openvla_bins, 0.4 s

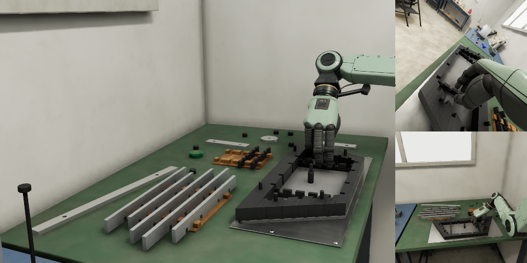R 331 72 1182, 2 98 20, -44 18 -88, 14, tips 19 38 148, 32 71 150, 8 71 150, -14 51 69. Base. Camera 417, -4 -97 -25

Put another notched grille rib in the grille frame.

107 100 135 131 170 137 36 128 130 128 127 128 128 128 128 128 128 127 133 128 128 128
